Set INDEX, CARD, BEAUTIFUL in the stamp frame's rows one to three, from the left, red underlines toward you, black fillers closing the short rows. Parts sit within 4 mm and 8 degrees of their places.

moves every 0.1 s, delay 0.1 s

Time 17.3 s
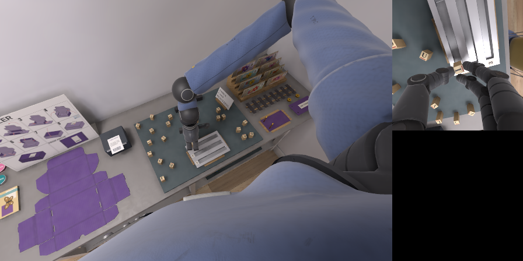C561 R494706346501600500514500401007t500484676i515519678m485508676e576569391 E481560

hold
hold
R499500500499502499500
R499502502497503498500
R499503502497503498500
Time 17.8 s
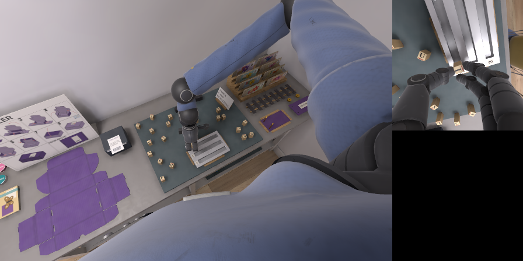C561 R493707346502600499512499401007t500484676i515519678m485508676e575570391 E481560

R500502501497503498500
hold
hold
hold
R499499499
hold
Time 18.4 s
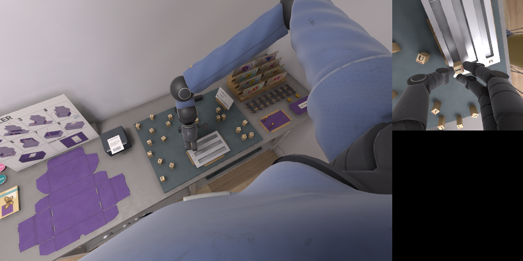C561 R493708347504600495509495401007t500484676i515519678m485508676e575570391 E481560

R499501498
R498503498
R498505498500500499500
R499505498
R499505498
R499505498
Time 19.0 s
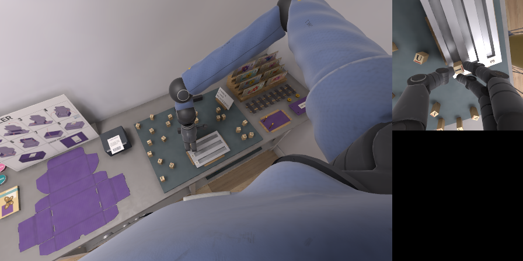C561 R493710346505600495509495401007t500484676i515519678m485508676e574572391 E481560

R499504498
R498504498
hold
R499501499
hold
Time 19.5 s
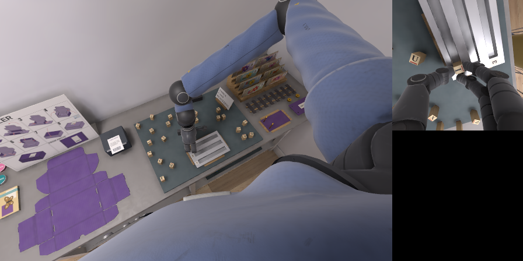C561 R493713346505600495509495401007t500484676i515519678m485508676e573574391 E481560

hold
Rt500502500i500494498
Rt500501500i500497499
Rt500499500i500501500
Rt500498500i500502500m500502500
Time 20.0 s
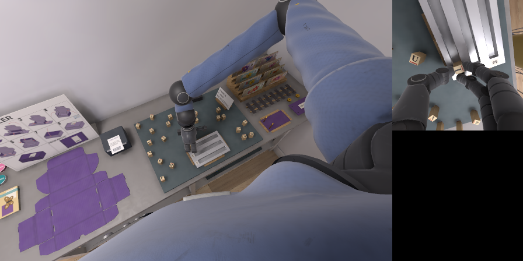C561 R493713346505600495509495401007t500483676i515519678m485508676e573574391 E481560

Rt500497500i500503500m500504500
Rt500496500i500504500m500505500
Rt500496500
Ri500500499
Ri500497500
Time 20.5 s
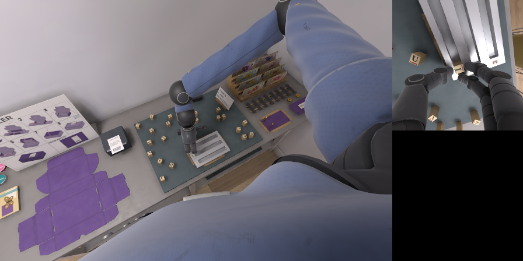C561 R493713346505600495509495401016t500479676i515524678m485512676e573574391 E481560

R499498499m500503500
R499497499m500507501
R499494498500498500500
R498490497500496500500t500499500i500501500m500506501
R494482496500488501500t500498500m500504501e495485503
